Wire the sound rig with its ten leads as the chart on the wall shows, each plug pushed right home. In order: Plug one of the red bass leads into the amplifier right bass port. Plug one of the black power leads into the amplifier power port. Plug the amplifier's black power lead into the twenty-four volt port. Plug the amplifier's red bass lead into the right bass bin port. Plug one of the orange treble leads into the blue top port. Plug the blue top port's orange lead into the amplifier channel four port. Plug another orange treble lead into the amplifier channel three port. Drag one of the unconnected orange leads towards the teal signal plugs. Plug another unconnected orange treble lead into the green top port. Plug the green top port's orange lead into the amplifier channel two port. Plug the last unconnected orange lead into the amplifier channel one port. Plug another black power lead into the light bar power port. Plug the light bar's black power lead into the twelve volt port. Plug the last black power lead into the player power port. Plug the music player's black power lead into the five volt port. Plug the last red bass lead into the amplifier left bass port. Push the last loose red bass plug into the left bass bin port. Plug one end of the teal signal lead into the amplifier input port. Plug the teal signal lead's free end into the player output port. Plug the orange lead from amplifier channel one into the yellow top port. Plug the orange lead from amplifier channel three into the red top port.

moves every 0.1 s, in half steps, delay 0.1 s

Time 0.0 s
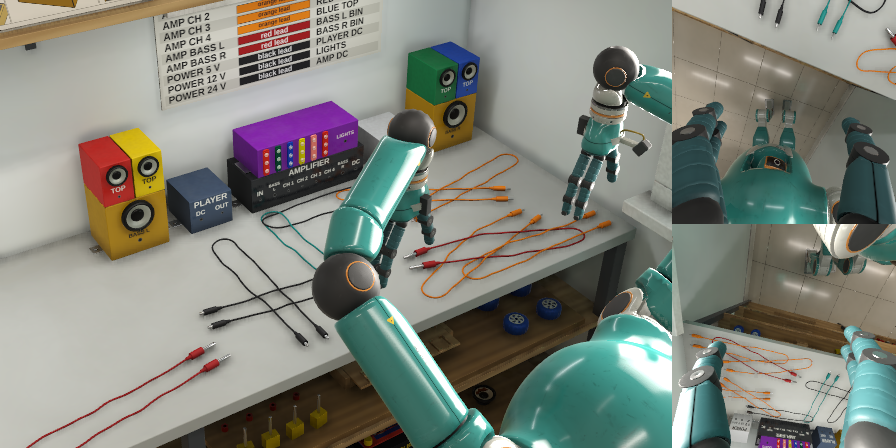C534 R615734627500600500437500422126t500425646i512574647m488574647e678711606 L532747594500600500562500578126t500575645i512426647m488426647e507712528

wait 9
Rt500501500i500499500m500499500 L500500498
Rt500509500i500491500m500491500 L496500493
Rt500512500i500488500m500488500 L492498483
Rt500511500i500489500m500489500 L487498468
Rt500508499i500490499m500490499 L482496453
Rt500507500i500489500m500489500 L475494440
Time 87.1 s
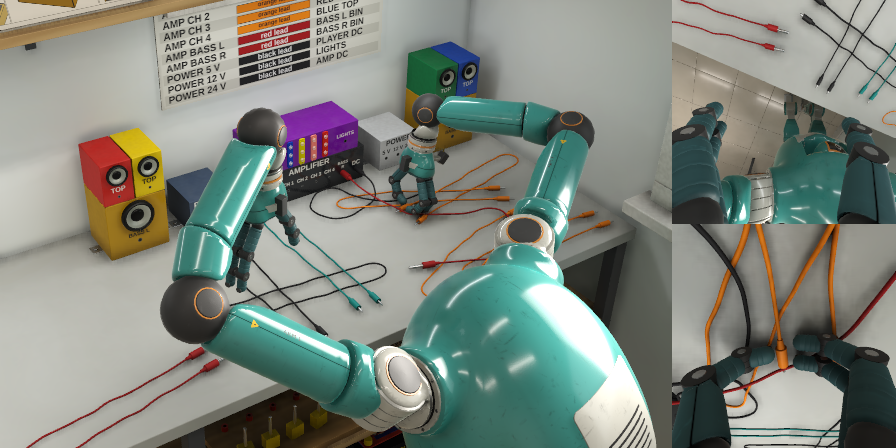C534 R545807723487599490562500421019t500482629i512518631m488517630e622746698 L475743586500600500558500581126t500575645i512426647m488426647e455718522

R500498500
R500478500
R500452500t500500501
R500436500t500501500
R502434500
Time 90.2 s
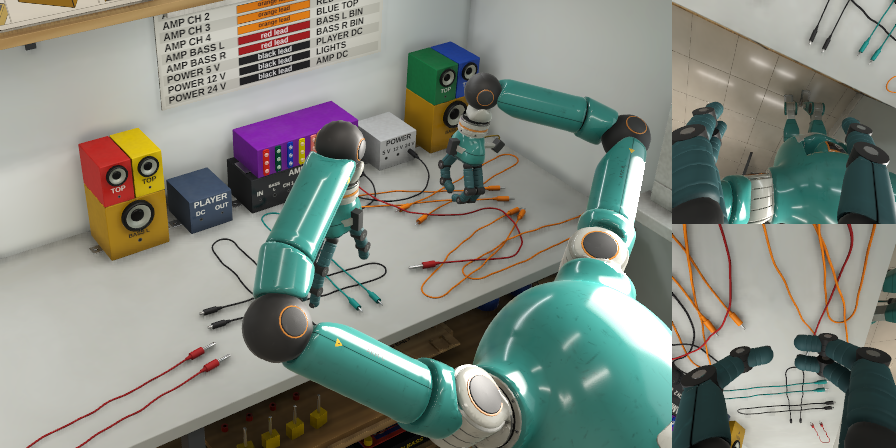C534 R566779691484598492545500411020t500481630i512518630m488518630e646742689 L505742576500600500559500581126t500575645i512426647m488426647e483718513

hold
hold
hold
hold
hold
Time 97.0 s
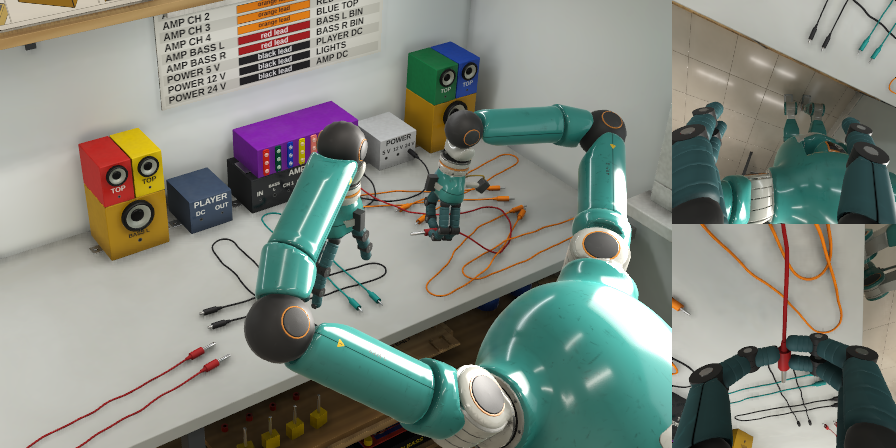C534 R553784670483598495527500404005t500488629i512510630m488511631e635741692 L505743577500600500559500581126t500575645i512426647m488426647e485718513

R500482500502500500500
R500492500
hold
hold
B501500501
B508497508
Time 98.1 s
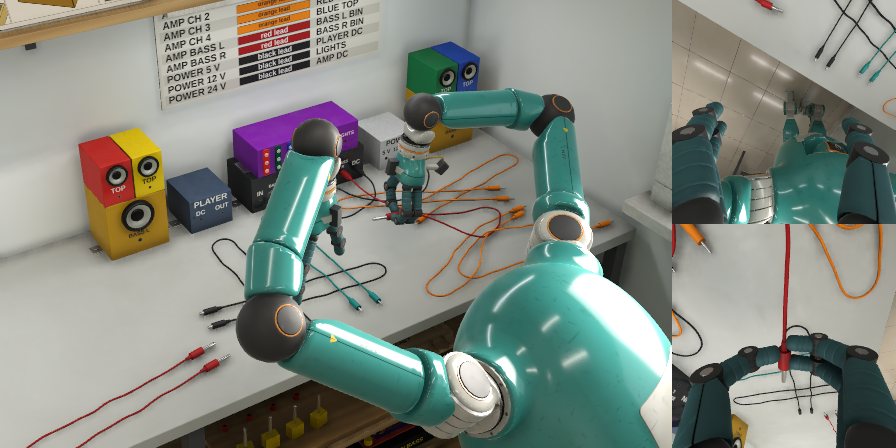C534 R530782677484599494538500408005t500488629i512510630m488511631e612740706 L493743579500600500549500587126t500575645i512426647m488426647e482718513

B523491525
hold
hold
B497502496
B492504491
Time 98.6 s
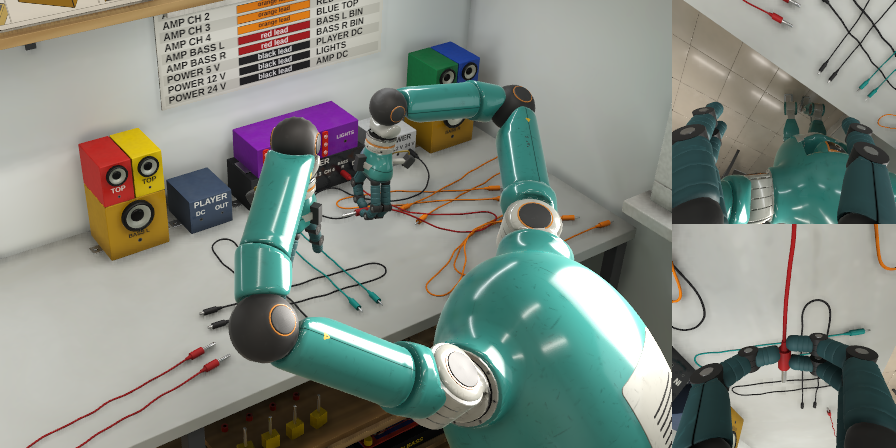C534 R519782679485599493544500410005t500488629i512510630m488511631e594740716 L488742579500600500543500590126t500575645i512426647m488426647e479718513

B492504491
hold
hold
hold
hold
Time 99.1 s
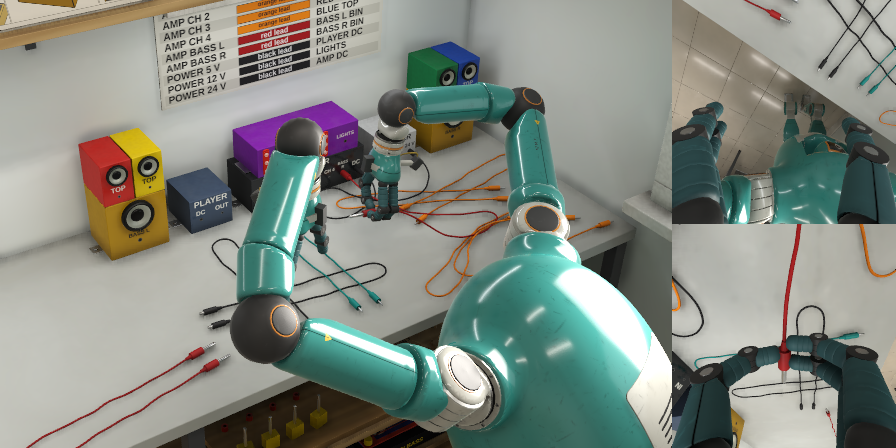C534 R522782679484599493542500409005t500488629i512510630m488511631e598740713 L489743579500600500545500589126t500575645i512426647m488426647e480718513

hold
hold
hold
hold
hold
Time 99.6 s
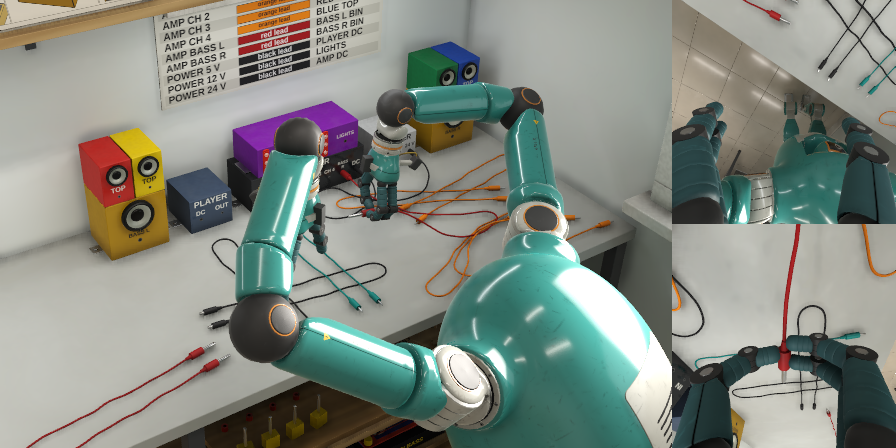C534 R522782679484599493542500409005t500488629i512510630m488511631e598740714 L489743579500600500545500589126t500575645i512426647m488426647e479718513

hold
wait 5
B498501498
B496502496
B495502495
B496502495
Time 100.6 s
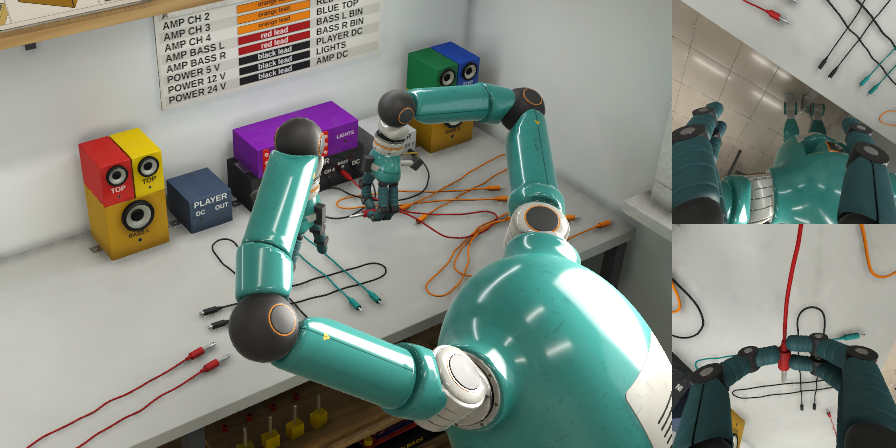C534 R523782679484599493542500409005t500488629i512510630m488511631e599740713 L489743579500600500546500589126t500575645i512426647m488426647e480718513

B501500501
hold
hold
hold
hold
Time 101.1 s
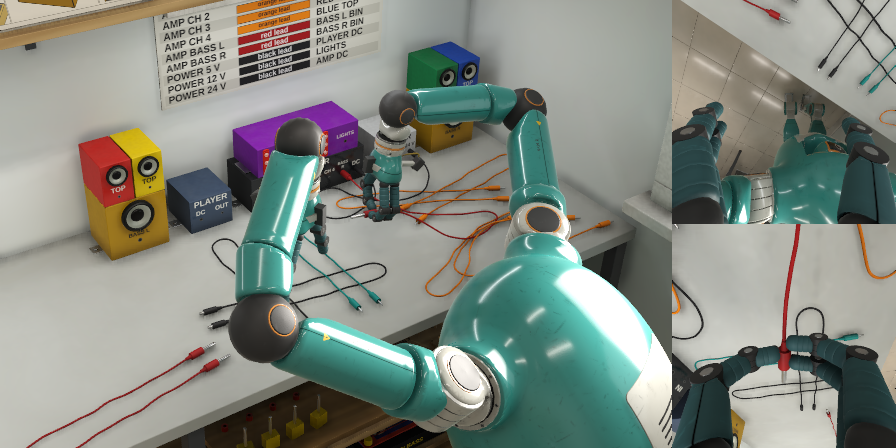C534 R523782679485599493542500409005t500488629i512510630m488511631e600740712 L489743579500600500546500589126t500575645i512426647m488426647e480718513

hold
hold
hold
R519502522500510500500
R539502547500522500500
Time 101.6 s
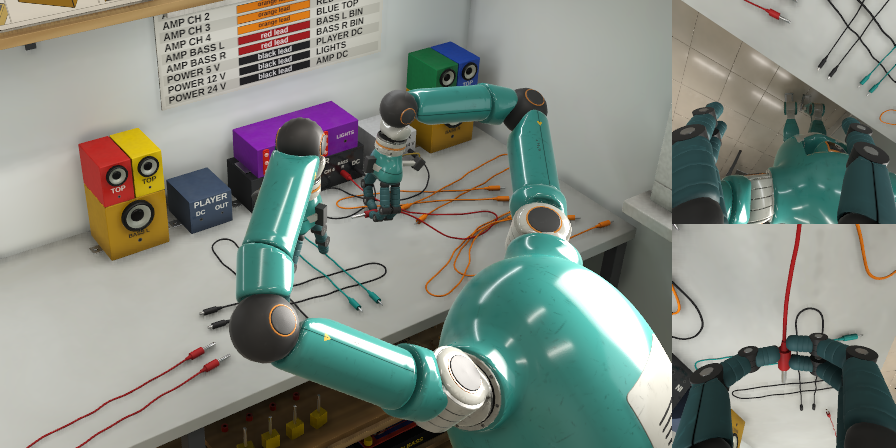C534 R524782679484599493541500409005t500488629i512510630m488511631e602740712 L490743579500600500546500589126t500575645i512426647m488426647e480718513

R556504568500530500500
R567506582500536500500
R570506587500540500500
R570504587500540500500
R571504589500540498500
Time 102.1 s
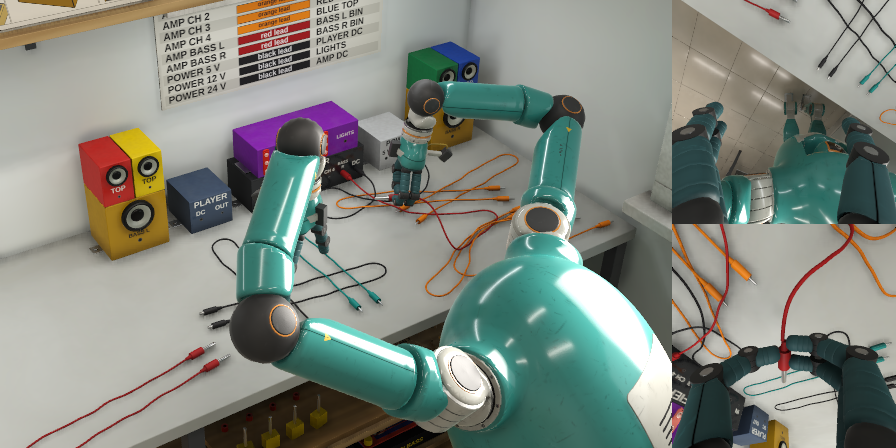C534 R539783697483598498514500401005t500488629i512510630m488511631e621743709 L490743579500600500546500589126t500575645i512426647m488426647e480718513

R573506589500540498500e566512473
R571506589500540500500
R570506587502540500500t500512492i500491495m500488494
R570506587502540498500
R570504587500540500500
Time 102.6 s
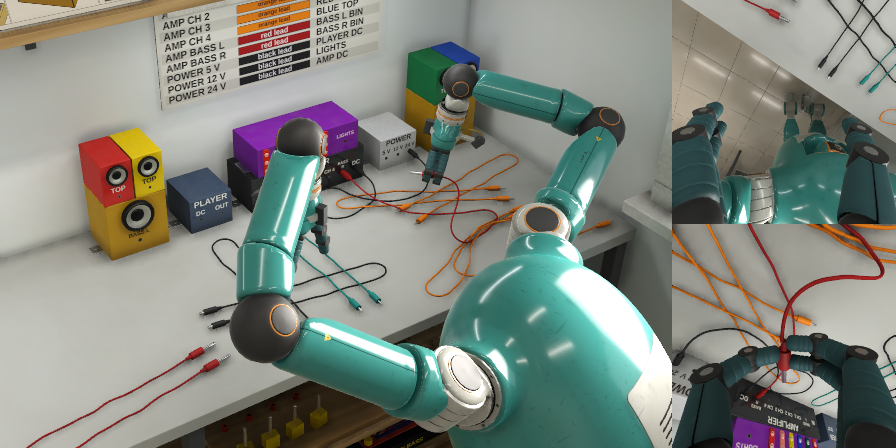C534 R558785722483599504476500403005t500488629i512510630m488511631e639745702 L490743579500600500546500589126t500575645i512426647m488426647e480718513

R571504589500540500500t500513491i500490494m500487493
R571506589502540500500t500510494i500493496m500490495e518504488
R571506589502540500500i500492496e511506494
R571506589500540500500t500512492i500491495m500488494
R569506589500540500500t500513491i500490494m500487493
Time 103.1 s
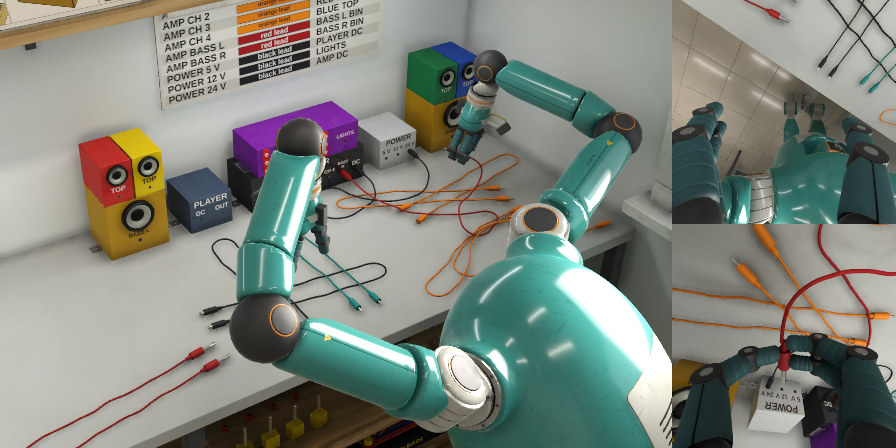C534 R580786749487599510438499421005t500488629i512510630m488511631e646745697 L490743579500600500546500589126t500575645i512426647m488426647e480718513

R561510591502538498500t500514491
R532528591502530498500
R503548587502520500500
R484558569
R477558544502502500500
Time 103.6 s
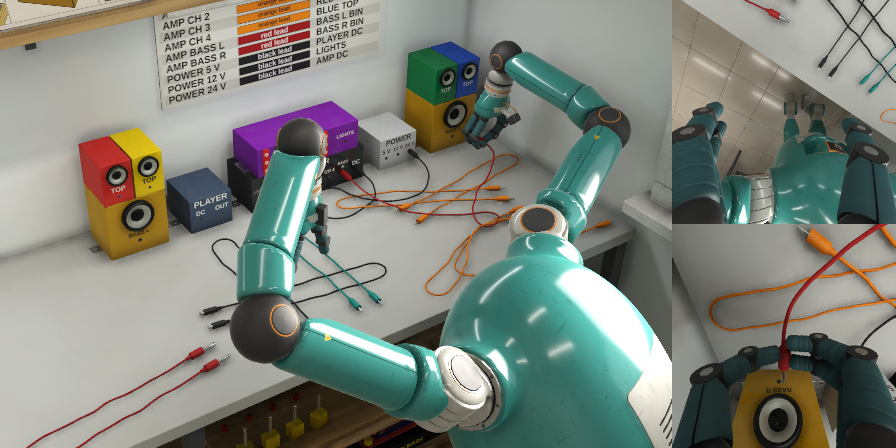C534 R590793771490599513420500440005t500488630i512510630m488511631e639745702 L490743579500600500546500589126t500575645i512426647m488426647e480718513

R481542525
R488526513
R493512506t500513492i500491495m500488494
Rt500510494i500493496m500490495
R500500500
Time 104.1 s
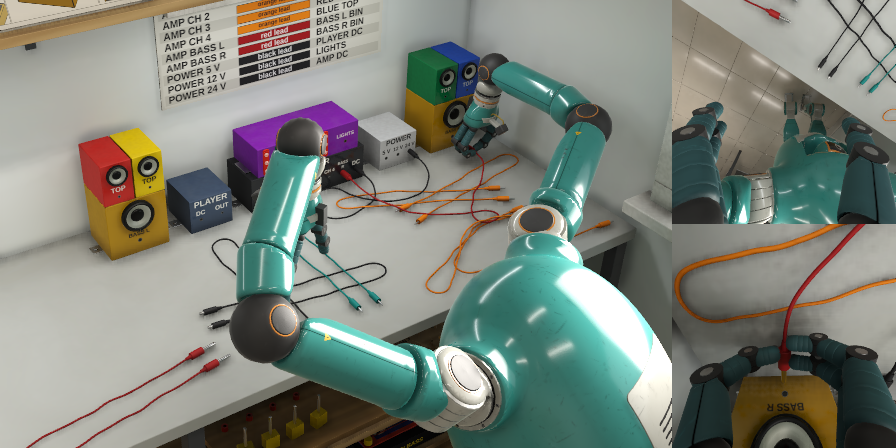C534 R586802778490599514419500441005t500488630i512510630m488511631e632745706 L490743579500600500546500589126t500575645i512426647m488426647e480718513

hold
hold
R497498505
R493498508500500502500
R494500510
R494500510502500502500
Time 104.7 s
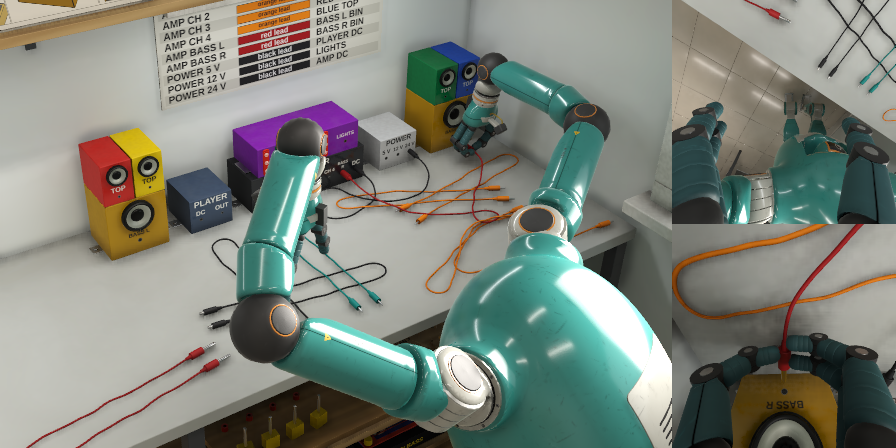C534 R586802778490599514419500441005t500488630i512510630m488511631e631745706 L490743579500600500546500589126t500575645i512426647m488426647e480718513

R494498510
R494498510502498502500
R494498510
R494498510
R494500510502500502500
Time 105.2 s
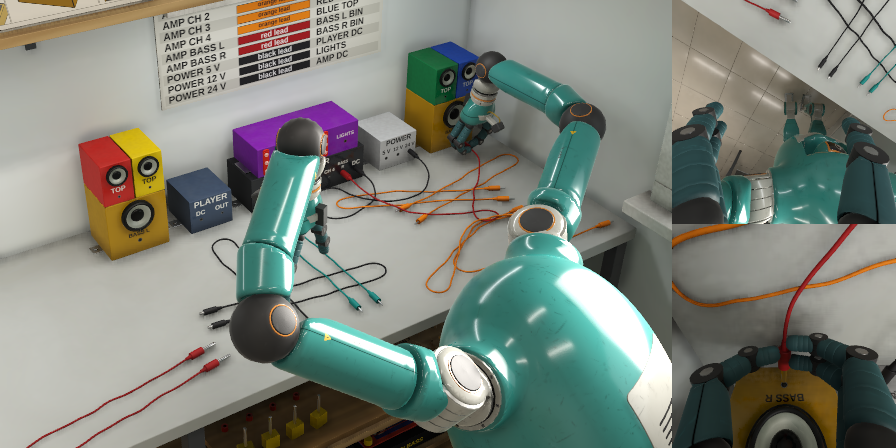C534 R584802781489598515420500440005t500488630i512510630m488511631e629746707 L490743579500600500546500589126t500575645i512426647m488426647e480718513

R493502508
R495504507
R496504509
R496502509
R493500508
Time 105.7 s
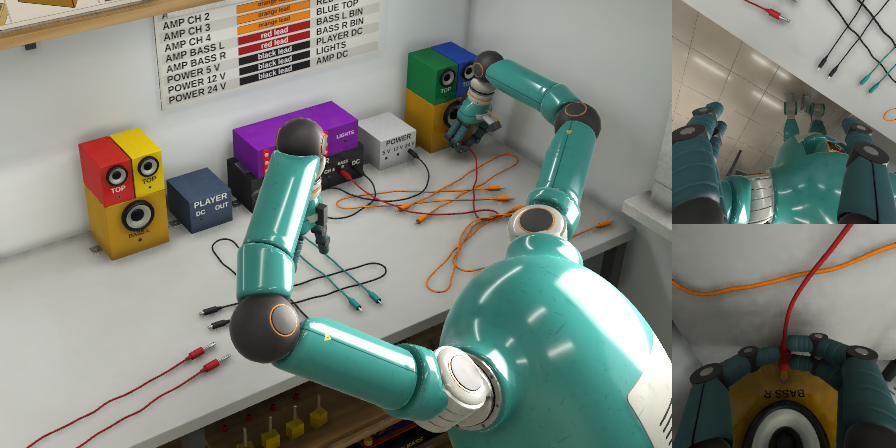C534 R582802783488598516420500440005t500488630i512510630m488511631e627746708 L490743579500600500546500589126t500575645i512426647m488426647e480718513

R494500510
R494500511
R492500512t500511493i500491495m500489494
R491502514t500513492i500490495m500488494
R489502515t500514491i500489494m500486493
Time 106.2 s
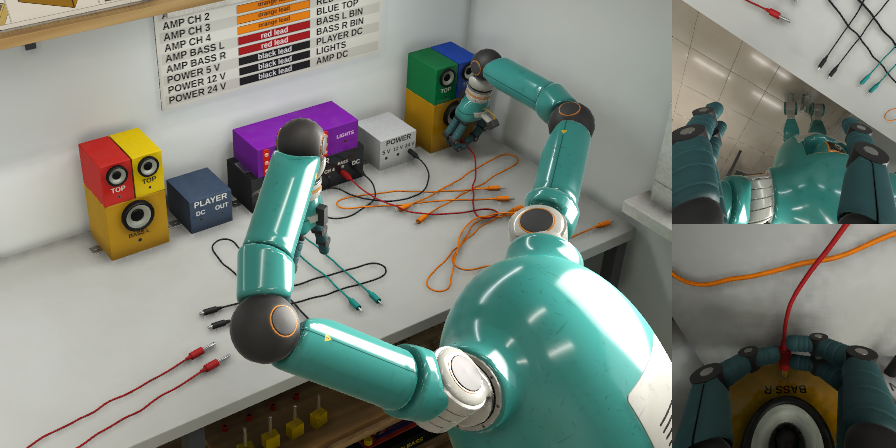C534 R581802786488598516420500440005t500488629i512510630m488512631e623746710 L490743579500600500546500589126t500575645i512426647m488426647e480718513

R490500512
R489502515
R487502517
R485502518502500502500
R483502518505500503500
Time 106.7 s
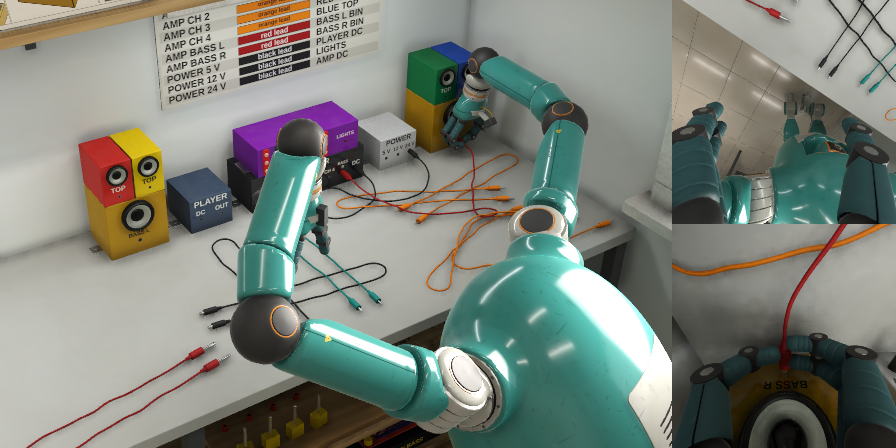C534 R580802787488598516420500440005t500488629i512510630m488512631e621747711 L490743578500600500546500589126t500575645i512426647m488426647e480718513

R485502516505500503500
R485502516505500503500
R485502516505500503500
R481500518505500505500
R480500521505500505500
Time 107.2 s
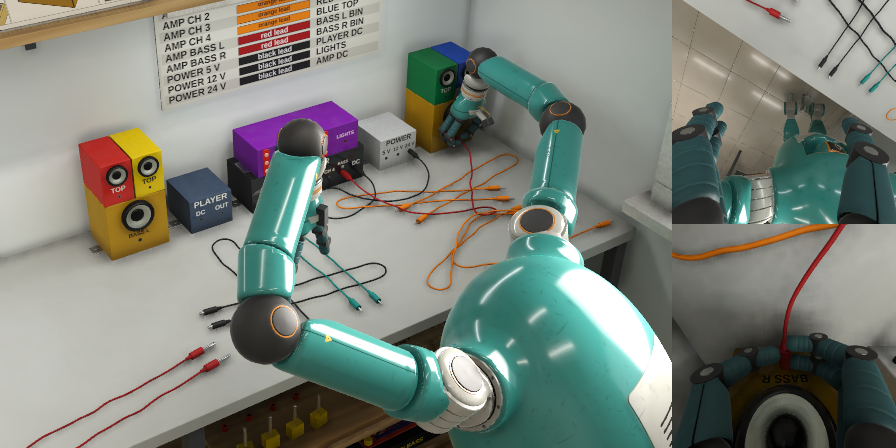C534 R579802789487597519420501440005t500488629i512510630m488512632e620747711 L490743578500600500546500589126t500575645i512426647m488426647e480718513

R480500521
R497504505500500500500
R497502503
hold
hold
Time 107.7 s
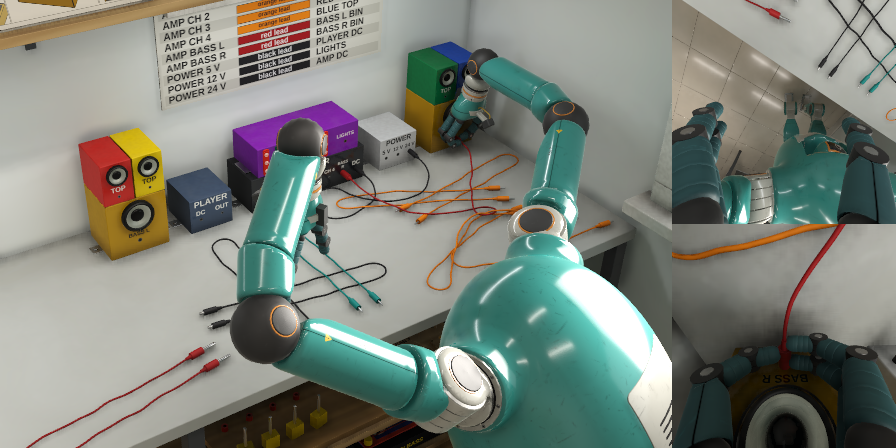C534 R579802789487597520420501440005t500488629i512510630m488512632e621747711 L490743579500600500546500589126t500575645i512426647m488426647e480718513

hold
hold
hold
hold
R490502508500498502500
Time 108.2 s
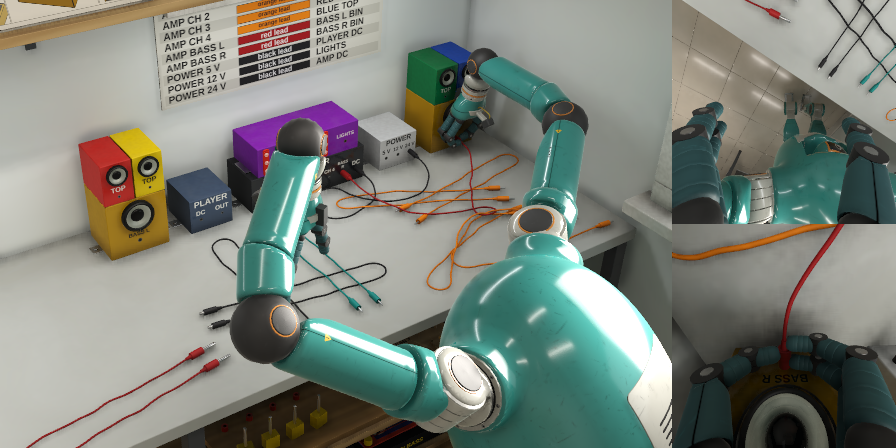C534 R579802789487597520420501441005t500488629i512509630m488512632e621747711 L490743579500600500546500589126t500575645i512426647m488426647e480718513

R488502511
R488502513
hold
hold
R493502504
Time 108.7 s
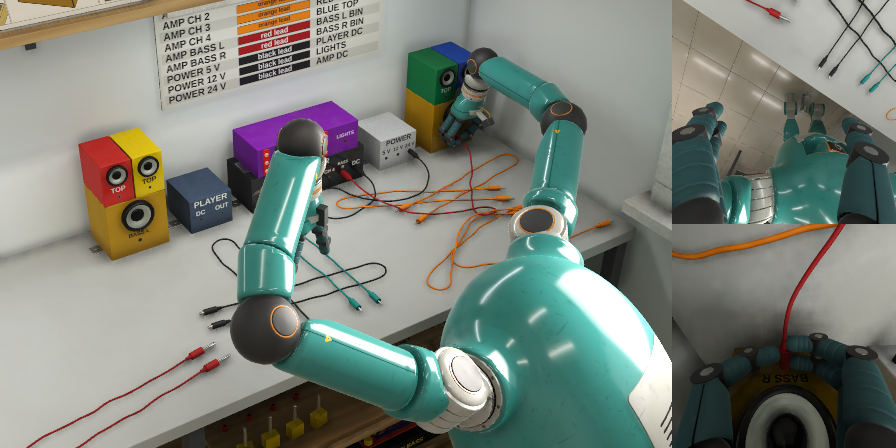C534 R579802789486597519420501440005t500488629i512510630m488512632e620747711 L490743578500600500546500589126t500575645i512426647m488426647e480718513

R498502498t500509493i500494496m500491494
R498502498t500501497i500501499m500499497
R496502499t500495500i500506501m500504499
Rt500495501i500507502m500505500
Rt500495501i500507501m500505500
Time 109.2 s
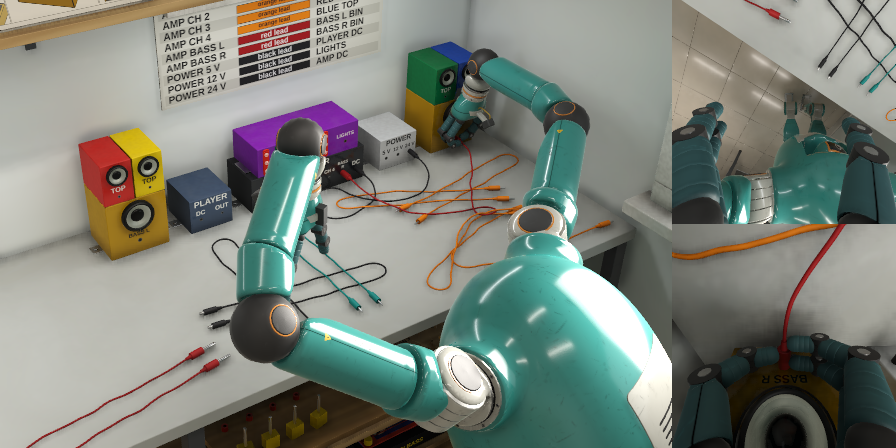C534 R579802789486597520420501440010t500485629i512512630m488513630e622747710 L490743579500600500546500589126t500575645i512426647m488426647e480718513

Rt500496501i500503501m500503500
Rt500498500i500501500m500501500
Rt500501500
Rt500501500
hold
hold
R502500500
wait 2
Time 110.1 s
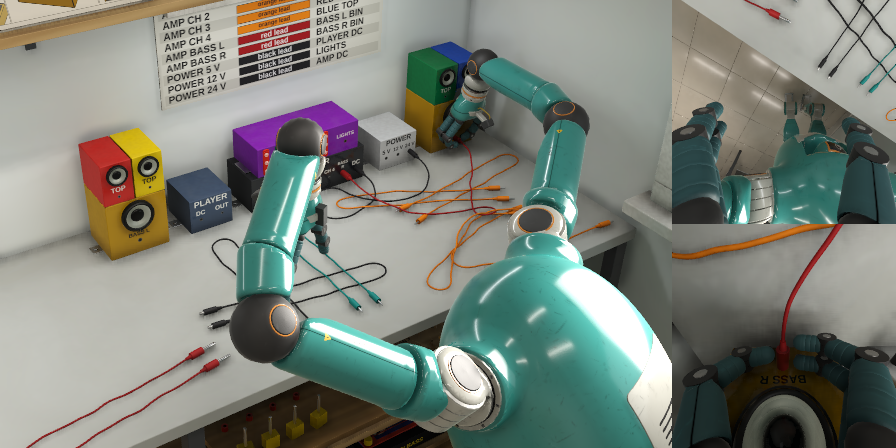C534 R579802789486597520420500440018t500482630i512517631m488517631e622747710 L490743579500600500546500589126t500575645i512426647m488426647e480718513

hold
R507472494
R515446482
R528434459498500498500
R539434436495498495500t500499500i500501500m500501500
R540440422493492495500
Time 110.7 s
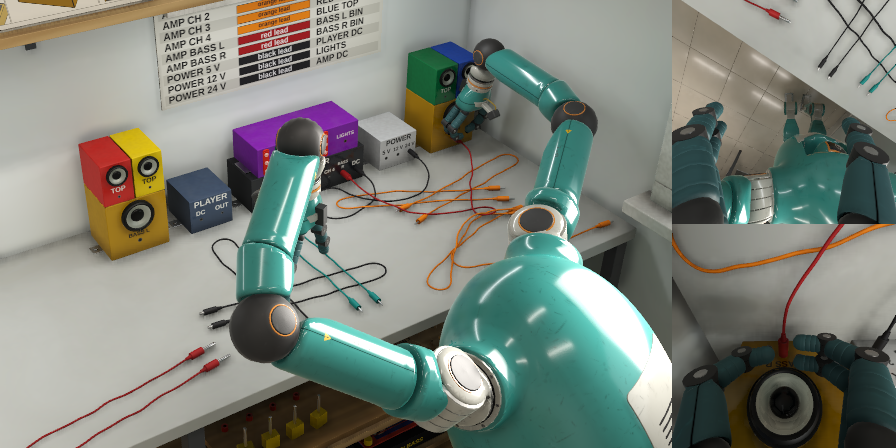C534 R582793784486597519420500440018t500482630i512517631m488517631e627745708 L490743579500600500546500589126t500575645i512426647m488426647e480718513

R528450414493482495500
R493472411495460495500e542506477
R457492417497440497500
R436506424498430498500
R429510429498428498500
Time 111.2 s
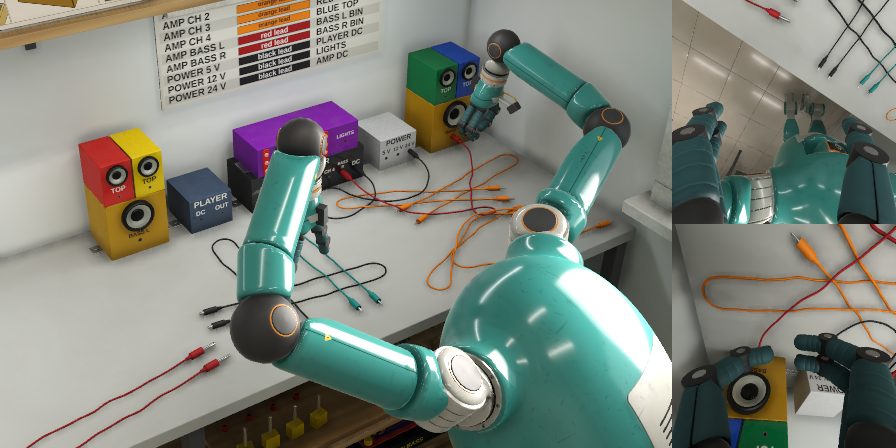C534 R582782760485598511445501416019t500481630i512518631m488518631e640745701 L490743579500600500546500589126t500575645i512426647m488426647e480718513

R428512432498430500500
R428512432498430500500
R430512433500428500500
R430510433500428500500
R428510432498430500500
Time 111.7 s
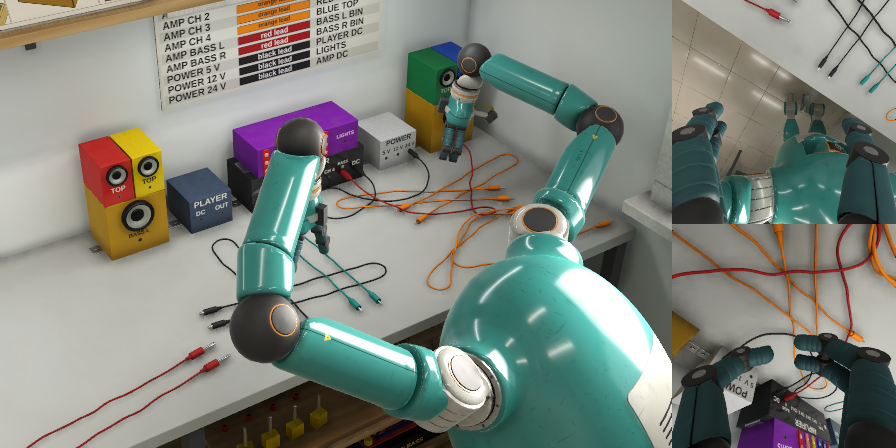C534 R562786741483599499510501400019t500481630i512518631m488518631e635744704 L490743579500600500546500589126t500575645i512426647m488426647e480718513

R430510433498432502500
R441510443500440502500
R451508455500452500500
R467506470500468500500
R482504481500482500500
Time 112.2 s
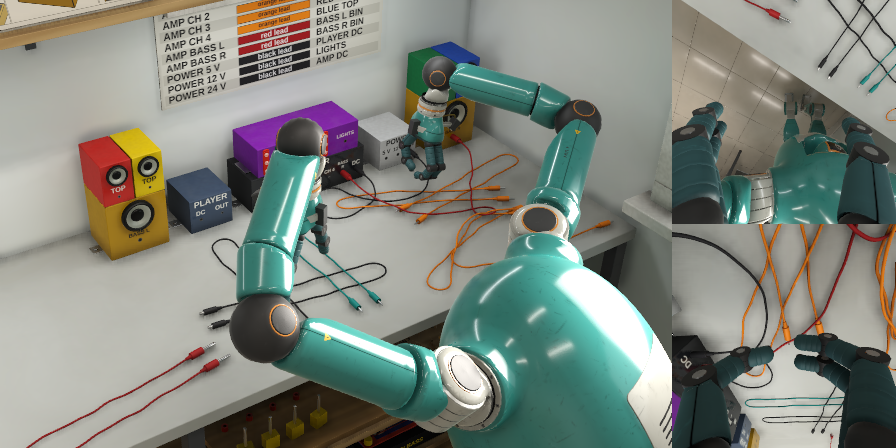C534 R546788725486599490560500420019t500481630i512518631m488518631e625744709 L490743579500600500546500589126t500575645i512426647m488426647e480718513

R492500492500492500500
hold
hold
hold
R498520500498484500500
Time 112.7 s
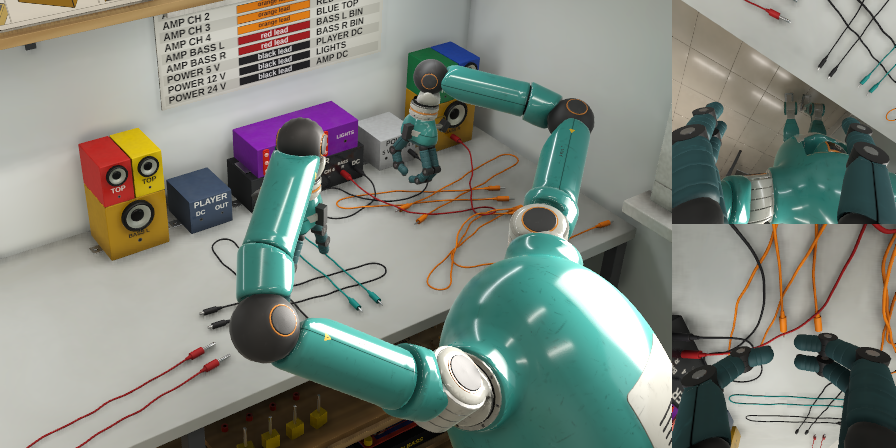C534 R545788724487599489565500424019t500481630i512518631m488518631e624744709 L490743579500600500546500589126t500575645i512426647m488426647e480718513

R496538499500466502500
R493544497500460502500
R495544497500460500500
R495544497500460500500
R493544497500464500500
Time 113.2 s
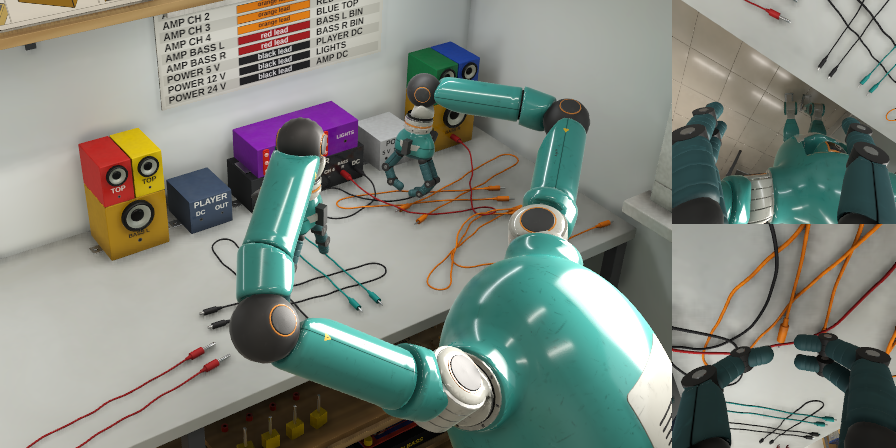C534 R543800723491598484587500451019t500481630i512518631m488518631e621745710 L490743579500600500546500589126t500575645i512426647m488426647e480718513

R495540497500478500500
R500534500
R502524500
R500514500500504500500
R502506502500522500500
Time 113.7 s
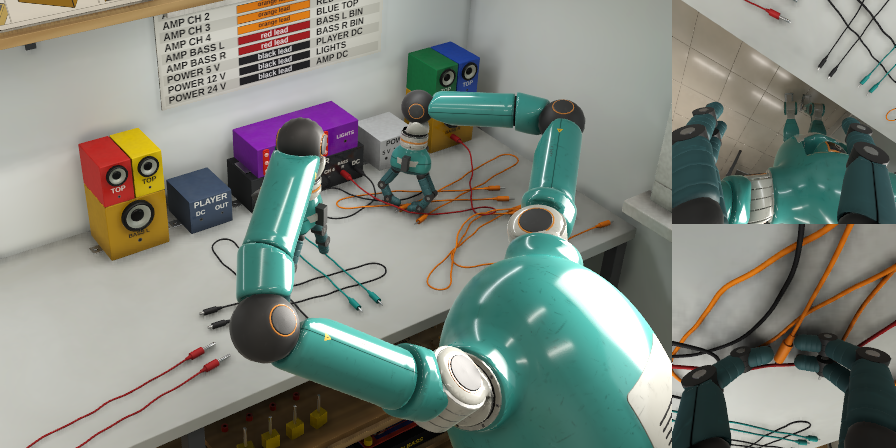C534 R543807723493598483592500460019t500481630i512518631m488518631e619746711 L490743579500600500546500589126t500575645i512426647m488426647e480718513

R505504503500540500500
R508502507500550500500
R510502508500550500500
R508502507500544498500
R505502505498534498500
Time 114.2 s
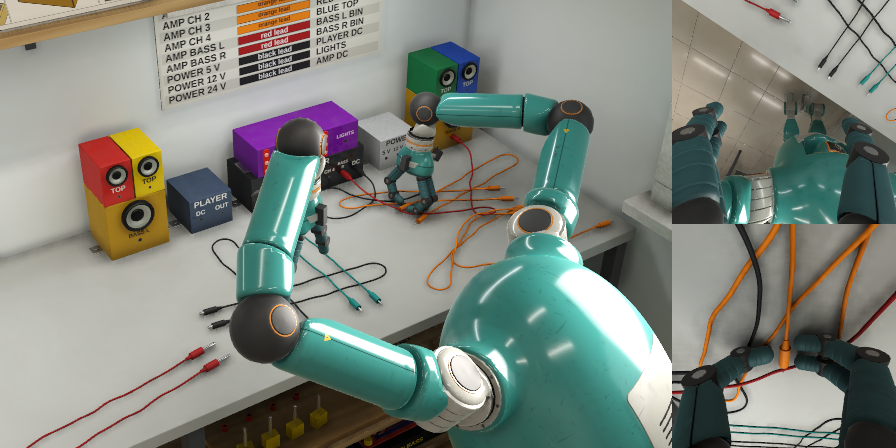C534 R544808724487598488571501429019t500481629i512517630m488518631e624745709 L490743579500600500546500589126t500575645i512426647m488426647e480718513

R502504500498516500500
R500506498500498500500i500501501
hold
R500506498i500502501
hold
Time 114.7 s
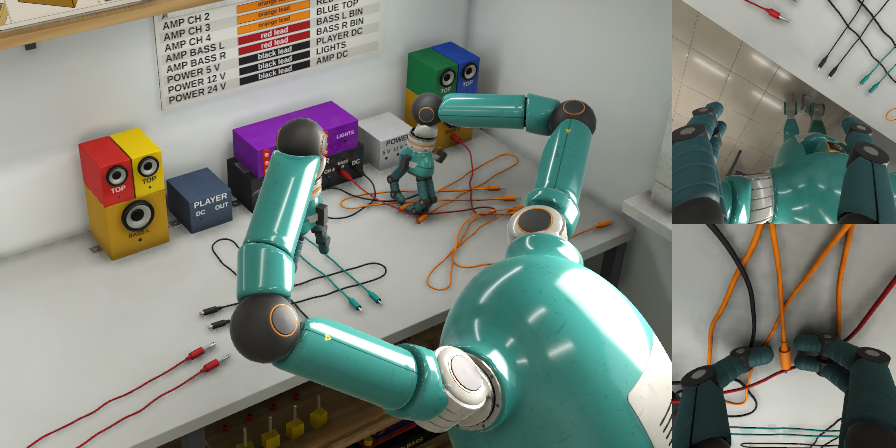C534 R544808724486598489565500424019t500481629i512517630m488518631e624745709 L490743579500600500546500589126t500575645i512426647m488426647e480718513

hold
Rt500500501
R499504496t500505501i500496501m500495500
R497504495
Rt500499500m500495500
R498502498t500497500i500496501m500495500
